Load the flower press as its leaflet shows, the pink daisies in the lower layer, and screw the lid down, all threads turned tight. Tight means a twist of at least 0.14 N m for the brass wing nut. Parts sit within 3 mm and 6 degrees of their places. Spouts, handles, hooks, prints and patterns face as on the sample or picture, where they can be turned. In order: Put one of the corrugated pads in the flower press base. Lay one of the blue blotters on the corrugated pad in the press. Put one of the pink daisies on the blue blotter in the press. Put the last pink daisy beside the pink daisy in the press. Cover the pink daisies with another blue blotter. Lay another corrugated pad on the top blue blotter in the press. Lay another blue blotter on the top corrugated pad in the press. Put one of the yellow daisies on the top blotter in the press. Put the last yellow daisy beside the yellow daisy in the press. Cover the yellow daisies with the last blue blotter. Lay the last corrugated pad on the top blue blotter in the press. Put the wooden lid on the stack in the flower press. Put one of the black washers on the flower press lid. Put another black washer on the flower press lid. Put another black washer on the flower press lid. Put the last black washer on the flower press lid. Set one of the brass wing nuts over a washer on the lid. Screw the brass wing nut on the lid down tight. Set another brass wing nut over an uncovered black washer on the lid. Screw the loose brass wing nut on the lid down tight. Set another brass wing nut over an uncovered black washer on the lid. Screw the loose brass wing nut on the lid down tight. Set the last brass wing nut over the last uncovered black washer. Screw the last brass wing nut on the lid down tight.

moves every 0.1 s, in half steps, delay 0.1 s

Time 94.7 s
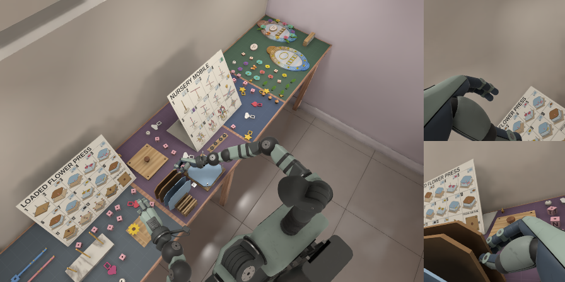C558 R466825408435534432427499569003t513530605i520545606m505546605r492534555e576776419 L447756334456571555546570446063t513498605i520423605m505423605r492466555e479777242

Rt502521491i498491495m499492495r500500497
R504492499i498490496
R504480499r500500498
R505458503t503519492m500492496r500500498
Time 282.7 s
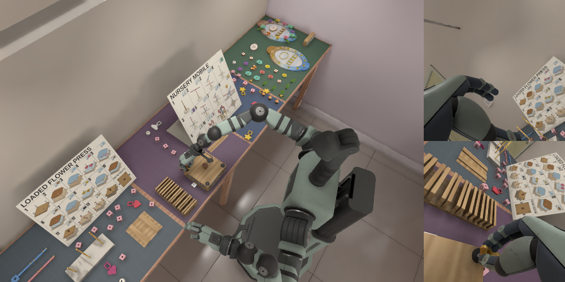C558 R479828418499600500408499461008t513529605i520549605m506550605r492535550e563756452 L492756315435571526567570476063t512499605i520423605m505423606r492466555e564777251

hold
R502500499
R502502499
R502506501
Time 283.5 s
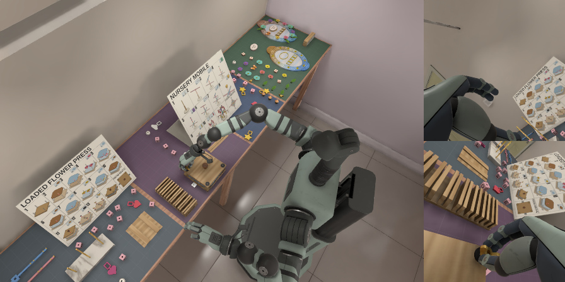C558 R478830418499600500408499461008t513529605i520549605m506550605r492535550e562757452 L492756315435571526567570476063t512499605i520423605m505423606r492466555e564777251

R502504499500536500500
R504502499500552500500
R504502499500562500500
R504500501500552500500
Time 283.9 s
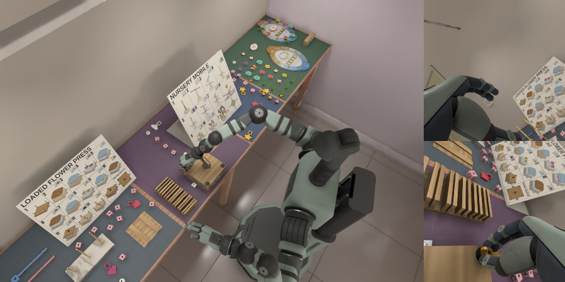C558 R478830418499600499401499489008t512529604i520548605m506551605r492535550e561757450 L492756315435571526567570476063t512499605i520423605m505423606r492466555e564777251

R504500501500536500500
R502500501500518500500t504507498i500497499m499496498
hold
hold
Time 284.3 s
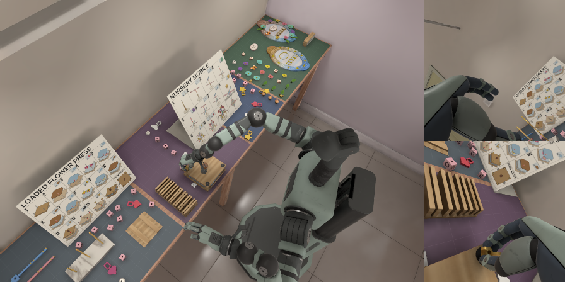C558 R478830417499600499401499512008t512529604i520548605m505551605r492535550e560756445 L492756315435571526567570476063t512499605i520423605m505423606r492466555e564777251

hold
Rt502505499i499498499m500497499
Rt500502500i500499500m500499500
Rt500499500i500501500m500501500
hold
Rt500499500i500501500m500501500
Rt500499500i500501500m500501500
Rt500497500i500503500m500504500
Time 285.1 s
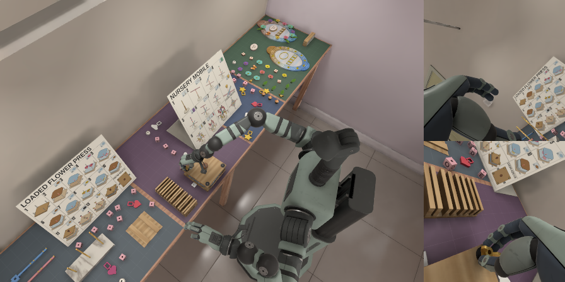C558 R478831417499600499401499512011t512527605i521550605m505552605r492535550e559756445 L492756315435571526567570476063t512499605i520423605m505423606r492466555e564777251

Rt500494500i500507500m500507500r500499502
Rm500505500r500499504
Rm500502500r500499504
Rr500499503
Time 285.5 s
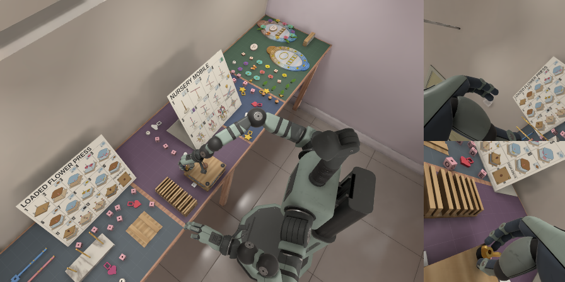C558 R478831417499600499401499512022t512522605i521556605m505558605r492534552e559756445 L492756315435571526567570476063t512499605i520423605m505423606r492466555e564777251

Ri499501500r500500502
hold
Rr500500501
hold
R502494501
R502488501e500502500
R502478499e502498501
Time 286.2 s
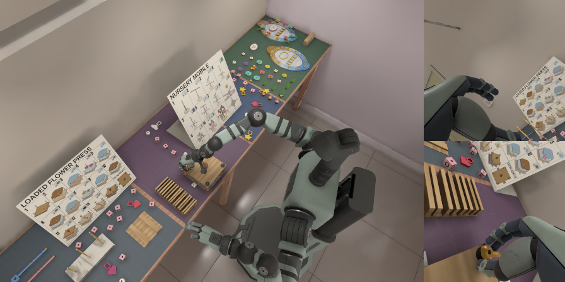C558 R478830418499600499401499512024t512521605i520558605m505558605r492534555e560756445 L492756315435571526567570476063t512499605i520423605m505423606r492466555e564777251

R502472499
R502472501
R502476501
hold
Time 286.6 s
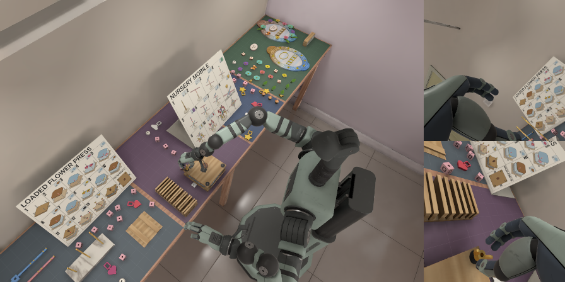C558 R478825417499600499401499512024t512521605i520558605m505558605r492534555e560754446 L492756315435571526567570476063t512499605i520423605m505423606r492466555e564777251

hold
R502498501
hold
Rt501500500
Rt513505500i501509501m500504502r500500501
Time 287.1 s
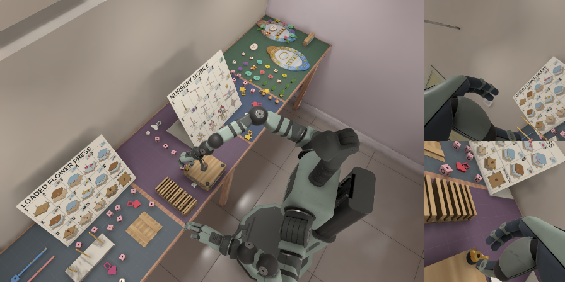C558 R478824417499600499401499512024t512521605i520558605m505558605r492534555e560753446 L492756315435571526567570476063t512499605i520423605m505423606r492466555e564777251

Rt533520493i502530498m500519504r500499513
Rt541536480i502546488m500546498r497521540
Rt530548468i502549477m499558485r494564539
Rt502549464i500529483m498547479r494582514
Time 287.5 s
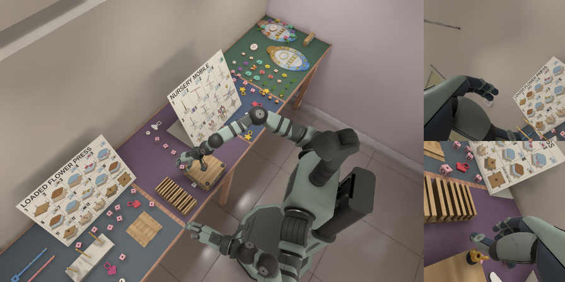C558 R478824417499600499401499512035t552546594i522595600m505591608r490541586e560753446 L492756315435571526567570476063t512499605i520423605m505423606r492466555e564777251

Rt488534474i500513490m499522486r496567486
Rt490513491i500505495m499508493r500525488
Rt497500502i497495505m500498501r500505495
Rt498487509i492469519m499468515r501480511
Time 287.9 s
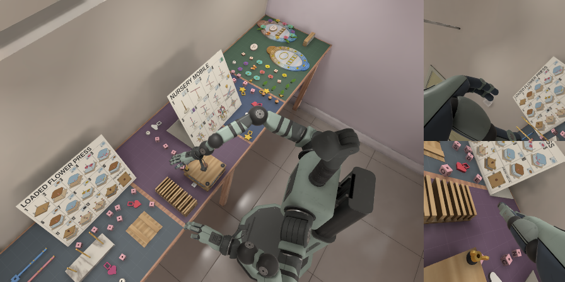C558 R478824417499600499401499512023t550586563i522617585m504625590r486617587e560753446 L492756315435571526567570476063t512499605i520423605m505423606r492466555e564777251

Rt491476511i493442522m500427505r503443510
Rt480466506i496438512m501422474r505423481
Rt474465496i500453501m502449460r505441460
Rt480474493i500477497r503476461
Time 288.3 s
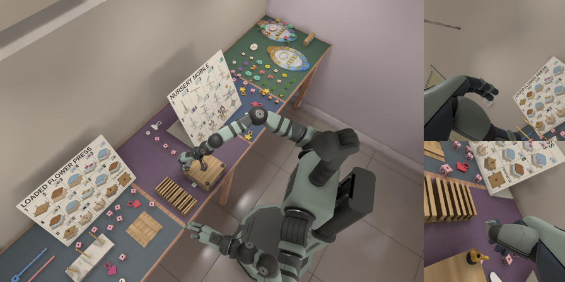C558 R478824417499600499401499512000t534558575i514556608m504544584r490545586e560753446 L492756315435571526567570476063t512499605i520423605m505423606r492466555e564777251

Rt489486496r501496481
Rt495495498m500499495r500500493
R500500500m500500496
R490504495t499499499i500498499
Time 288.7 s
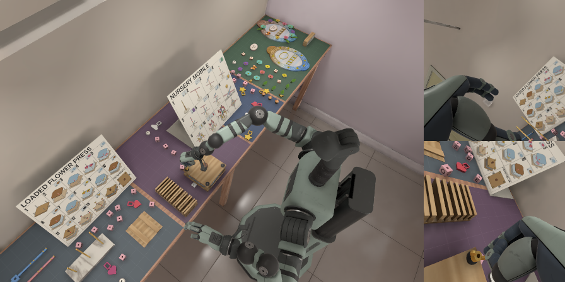C558 R478824417499600499401499512000t519539569i514542605m505537564r492534556e560753446 L492756315435571526567570476063t512499605i520423605m505423606r492466555e564777251

R483510490t499499499
R486520494t499499499
R496524499
R500520506501500502500
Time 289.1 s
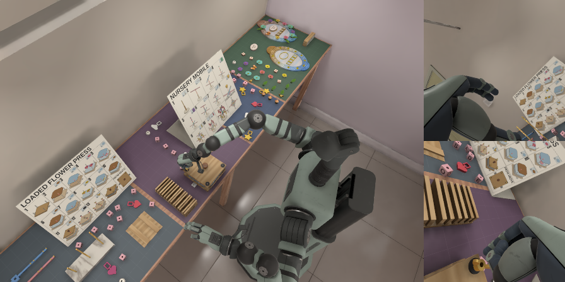C558 R475827416500600499401500512000t518538568i514541604m505537562r491534556e558756442 L492756315435571526567570476063t512499605i520423605m505423606r492466555e564777251

R501512512
R506504519500498500500
R508500527500496500500
R516498527500494500500
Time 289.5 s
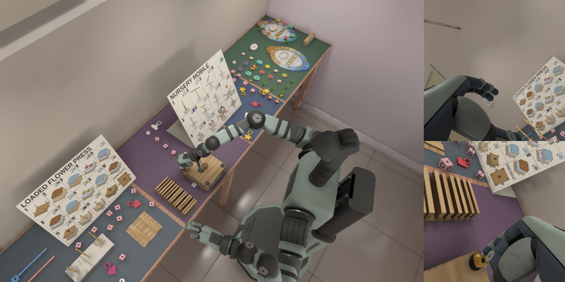C558 R475830419499600500401499511000t518537568i514541604m505537562r491534556e559758443 L492756315435571526567570476063t512499605i520423605m505423606r492466555e564777251

R525500520500494500500
R529498508500494500500i499503501
R531500499500494500500i500498500
R527500486500494500500i501496499
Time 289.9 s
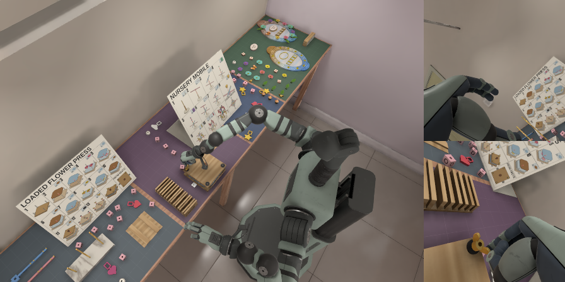C558 R479830422499600500400499506000t518537568i514545606m505537562r491534556e561756449 L492756315435571526567570476063t512499605i520423605m505423606r492466555e564777251

R520500475500494500500i501492498
R508500469500494500500
R498498463500494500500i501495498
R486498467500494500500i501496499
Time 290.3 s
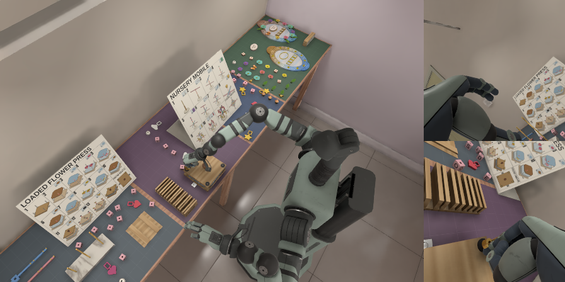C558 R482830418499600500400499503000t518537568i515539604m505537562r491534556e562755450 L492756315435571525567570476063t512499605i520423605m505423606r492466555e564777251

R477498478498494501500
R472500496498494501500i500499500
R472500510500494500500i500501500
R480500525500494500500
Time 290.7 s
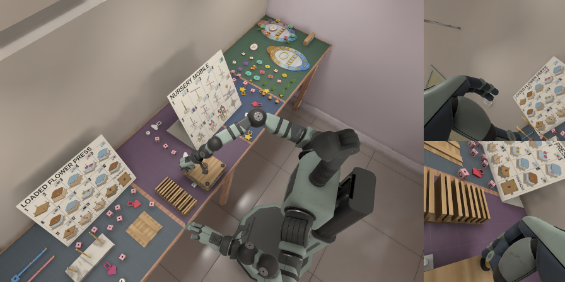C558 R477830414499600500400499498000t518537567i515536603m505537562r491534556e559756445 L492756315435571526567570476063t512499605i520423605m505423606r492466555e564777251

R490500530i499504501
R501498533501496502500i499505502
R512498534501494502500i498506502
R523500529500494500500e514504535
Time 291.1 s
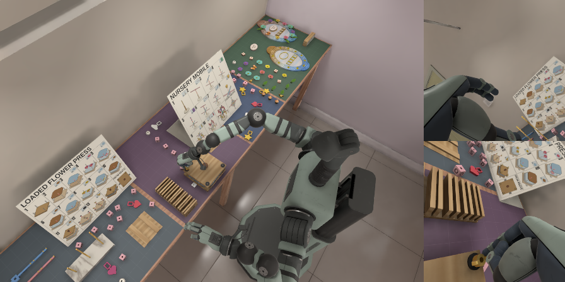C558 R475830419499600500400499494000t518537568i515539604m505537562r491534556e560757446 L492756315435571526567570476063t512499605i520423605m505423606r492466555e564777251

R531500520500496500500e514502533
R534500503500496500500i500499500
R530498489500494500500
R522498475500494500500i500497499
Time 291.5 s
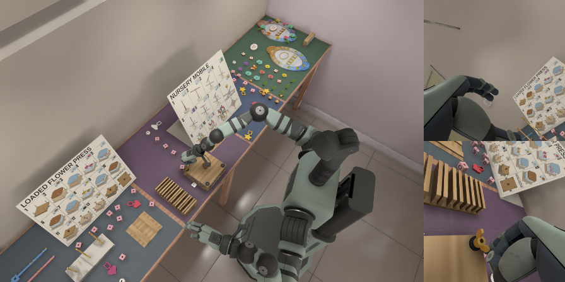C558 R480830422499600500400499491000t518537568i514544606m505537562r491534556e563757453 L492756315435572525567570476063t512499605i520423605m505423606r492466555e564777251

R512498469500494500500
R501498466500494500500
R492498465498492501500i500497499
R491498478
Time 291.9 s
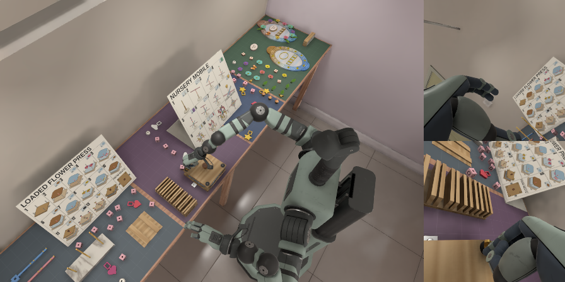C558 R481830417499600500401499487000t518537568i515540604m505537562r491534556e563756452 L492756315435571526567570476063t512499605i520423605m505423606r492466555e564778251

hold
hold
hold
R490500501500498500500i499503501
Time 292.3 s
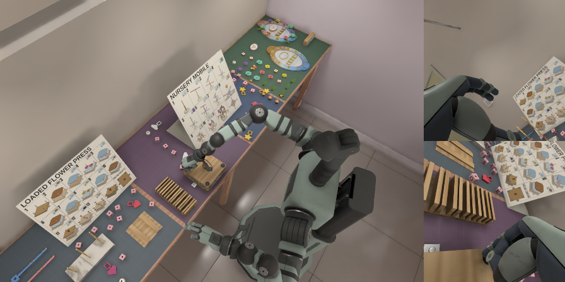C558 R480830415499600500401499485000t518537568i515537603m505537562r491534556e562756450 L492756315435571526567570476063t512499605i520423605m505423606r492466555e564777251

R479500500500496500500i499504501
R474500505500496500500
R477500513500494500500i499506502
R484500525500494500500i499506502
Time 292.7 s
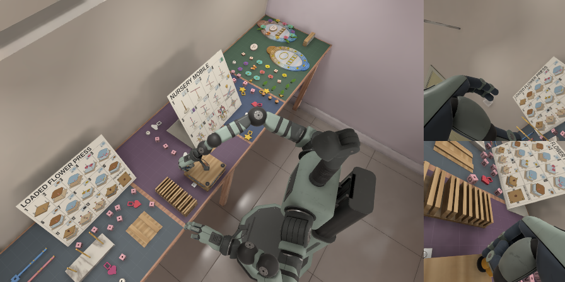C558 R476830415499600500402499482000t518537568i515537603m505537562r491534556e560757447 L492756315435571526567570476063t512499605i520423605m505423606r492466555e564777251

R495498533500494500500i499506502
R508498533500496500500i498507502
R517498530500496500500i499503501
R526498519500494500500i500499500
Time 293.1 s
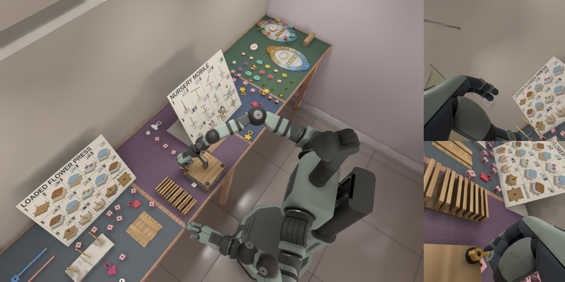C558 R475830421499600500402499478000t518537568i514546606m505537562r491534556e561758449 L492756315435571526567570476063t512499605i520423605m505423606r492466555e564777251

R533498505500494500500i500496499
R533498491500494500500i501492498
R529498477500494500500i501495498
R517498472500494500500
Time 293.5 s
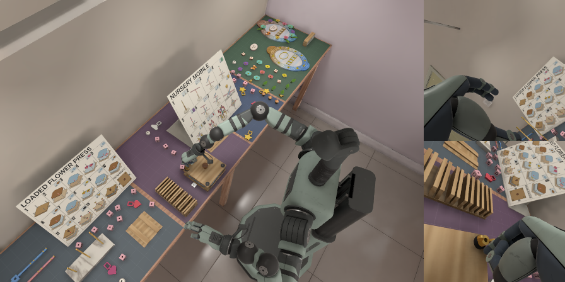C558 R481830421499600500403499474000t518537568i514542605m505537562r491534556e564756454 L492756315435571526567570476063t512499605i520423605m505423606r492466555e564777251

R506500469500494500500i500499500
R492500471
R485500475498494501500
R477500486500494500500
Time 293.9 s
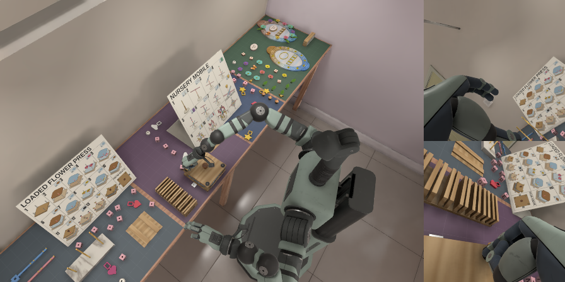C558 R481830415499600500404499471000t518537568i515537604m505537562r491534556e563756452 L492756315435571526567570476063t512499605i520423605m505423606r492466555e564777251

R473500500500494500500i499504501
R473500514500494500500
R480500525501494502500i499505502
R490500532501496502500i499505502
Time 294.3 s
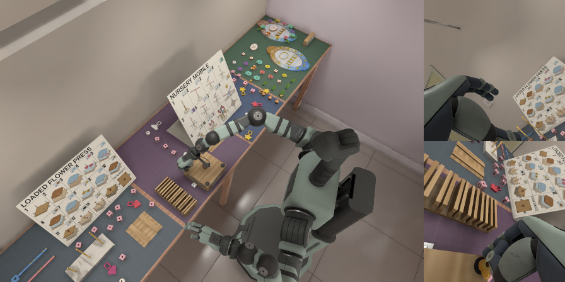C558 R475830415499600500406499466000t518537568i515538604m505537562r491534556e560758447 L492756315435571526567570476063t512499605i520423605m505423606r492466555e564777251

R502498535500496500500
R513498532500494500500e509506522
R524498524500494500500
R532500510498494501500
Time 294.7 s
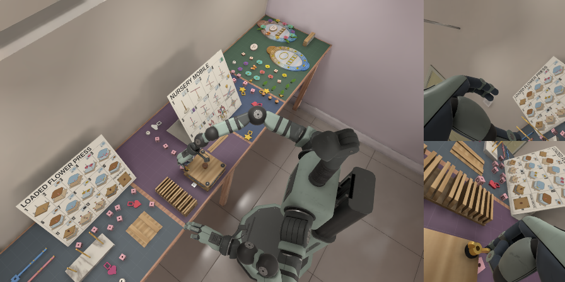C558 R475831422499600500407499462000t518537568i514545606m505537562r491534556e561759450 L492756315435572526567570476063t512499605i520423605m505423606r492466555e564777251

R534498496500494500500
R530498483500494500500
R523498472i501497499
R511498466500494500500i501496499
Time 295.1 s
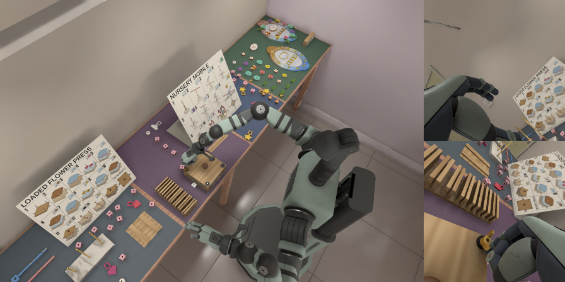C558 R481831421499600500409499459000t518537568i514544606m505537562r491534556e564757455 L492756315435571525567570476063t512499605i520423605m505423606r492466555e564777251

R501498460498492501500
R489500468500492500500i500497499
R481502478500494500500
R476502495500494500500
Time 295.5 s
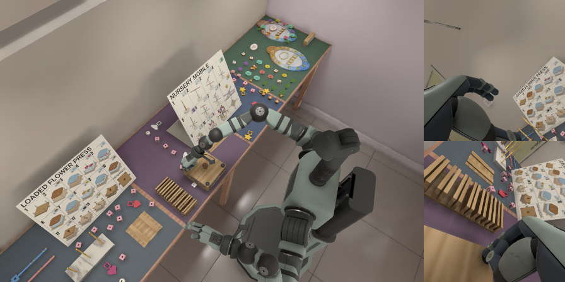C558 R480830415499600500411499455000t518537568i515537603m505537562r491534556e563757453 L493756315435571526567570476063t512499605i520423605m505423606r492466555e564778251

R475500507
R484498509500498500500i499503501
R495498506i499504501
hold
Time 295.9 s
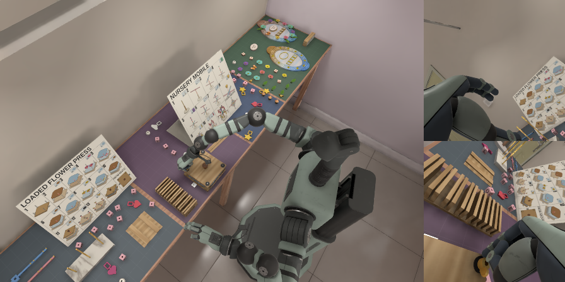C558 R476831415499600500412499453000t518537568i515536603m505537562r491534556e560759448 L492756315435571526567570476063t512499605i520423605m505423606r492466555e564777251

hold
Ri499504502
R499498504i499505502
R496498507i499503501
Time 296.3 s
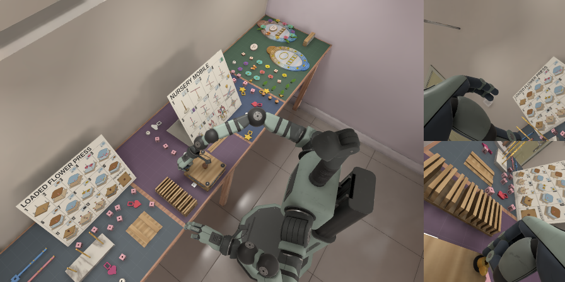C558 R476831415499600500412499453000t518537568i515539604m505537562r491534556e560759448 L492756315435571526567570476063t512499605i520423605m505423606r492466555e564777251

R496498509i499504501
R498498513
R498498513
Ri499505501
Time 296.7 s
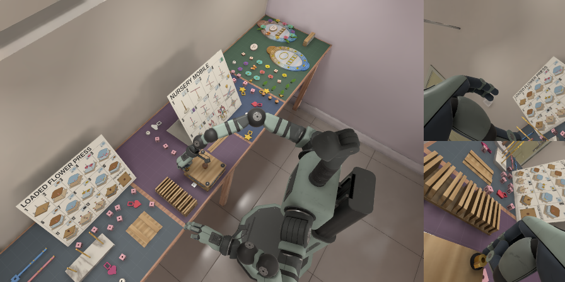C558 R475831417499600500412499453000t518537568i515539604m505537562r491534556e560759448 L492756315435571526567570476063t512499605i520423605m505423606r492466555e564777251

R501498504i499505501
Ri499506501
hold
R502498508
R502498514
R505498517
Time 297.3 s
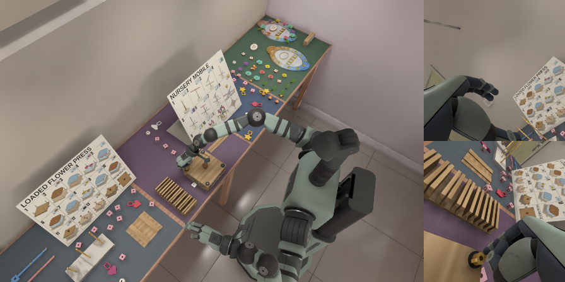C558 R475831417499600500412499453000t518537568i514542605m505537562r491534556e560759448 L492756315435571526567570476063t512499605i520423605m505423606r492466555e564777251

R507498519
R511500518
R515500515i500502500
R518500511
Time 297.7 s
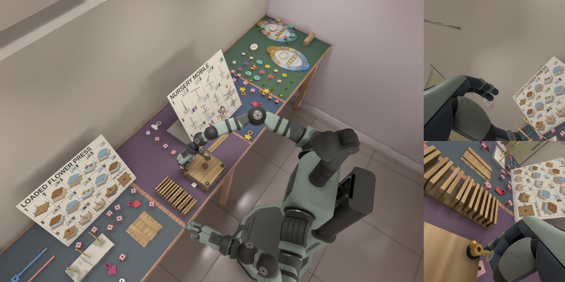C558 R475831420499600500412499453000t518537568i514543605m505537562r491534556e561759450 L492756315435571526567570476063t512499605i520423605m505423606r492466555e564777251

R521498507i500501500
R521498500i499500500
R522500496i500499500
R517500493i500497499
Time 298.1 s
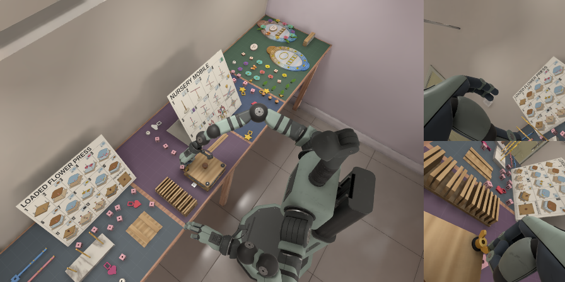C558 R478831422499600500412499453000t518537568i514544606m505537562r491534556e563758453 L492756315435571526567570476063t512499605i520423605m505423606r492466555e564777251

hold
Ri501495498
Ri501494498
Ri501493498
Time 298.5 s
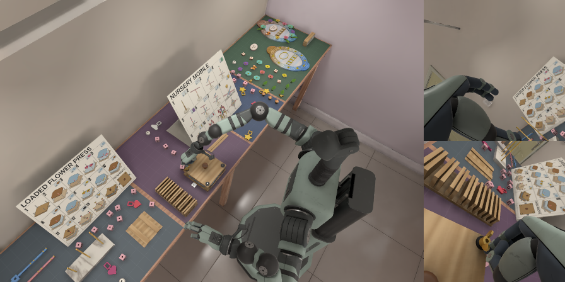C558 R480831422499600500411499453000t518537568i514544606m505537562r491534556e564757454 L492756315435571526567570476063t512499605i520423605m505423606r492466555e564777251

Ri501496499
Ri500498499
R507498494i501496499
R510498491
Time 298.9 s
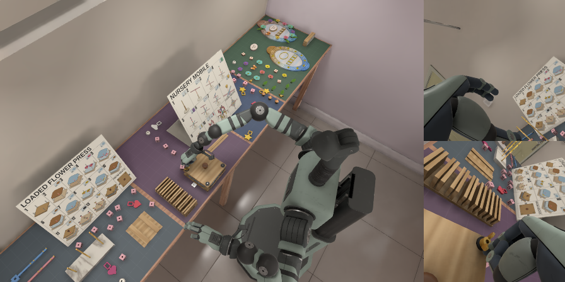C558 R480831421499600500412499453000t518537568i514540605m505537562r491534556e564757454 L492756315435571526567570476063t512499605i520423605m505423606r492466555e564777251

R511498488i500498499
R509498489
R507498490
hold
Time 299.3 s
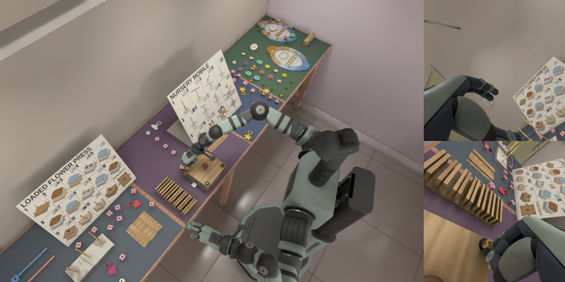C558 R481831420499600500412499453000t518537568i515539604m505537562r491534556e564756455 L492756315435571526567570476063t512499605i520423605m505423606r492466555e564777251

hold
hold
R504498486
R505498480i500501500
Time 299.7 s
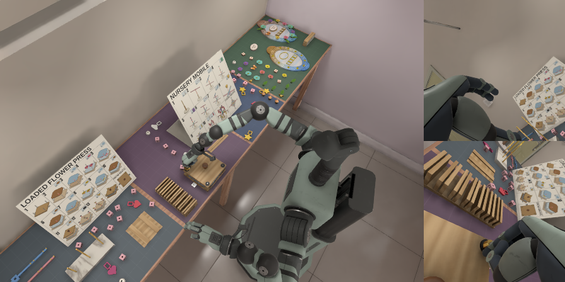C558 R481831420499600500412499453000t518537568i515538604m505537562r491534556e564756455 L492756315435571526567570476063t512499605i520423605m505423606r492466555e564777251

R502498477i500501500
R496500478
R492502479i499504501
R489502482i499505502
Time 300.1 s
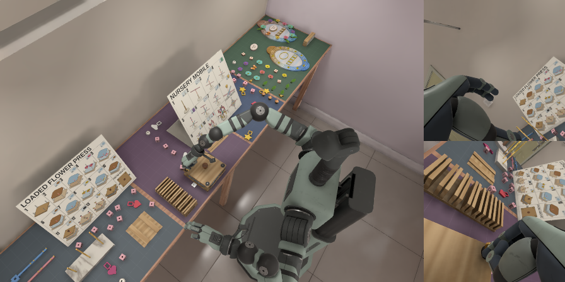C558 R481830417499600500411499454000t518537568i515535602m505537562r491534556e563756453 L493756315435571526567570476063t512499605i520423605m505423606r492466555e564778251

R487500485
R483500486
R481498491498498501500
R480498495
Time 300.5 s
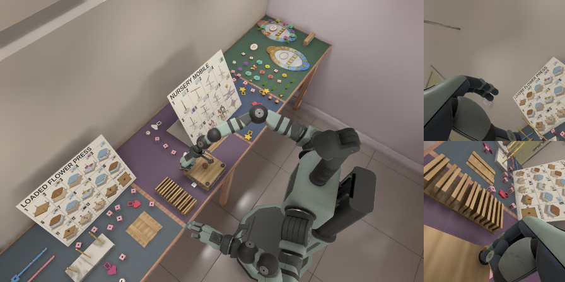C558 R479831416499600500411500453000t518537568i517529599m505537562r491534556e561757450 L493756315435571526567570476063t512499605i520423605m505423606r492466555e564778251

hold
hold
hold
R495502497i497515508
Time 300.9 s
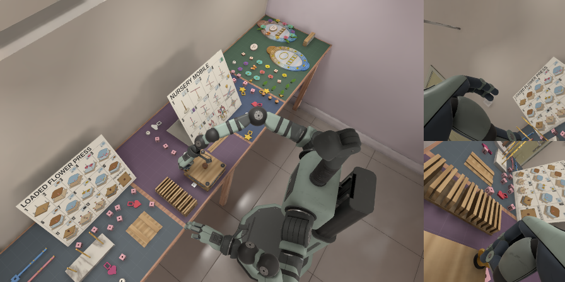C558 R477830416499600500412499453000t518537567i517525596m505537562r491534556e560758448 L493756315435571525567570476063t512499605i520423605m505423606r492466555e564777251

R499502496501496502500i497516508
R516502499501480502500e507502517
R534500501500462500500i497517508e512502528
R529504500500454500500i497516507
R514504498500450500500i498512504
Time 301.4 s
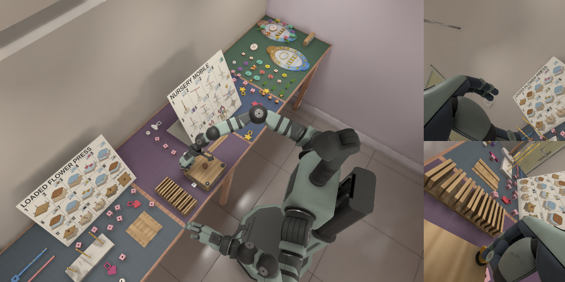C558 R480830417499600500419499441000t518537568i516534601m505537562r491534556e562758451 L492756315435571526567570476063t512499605i520423605m505423606r492466555e564777251

R505502496500450500500i499507502
R502502493500450500500i498508503
R500502494500452500500i499502502
R501500496500454500500
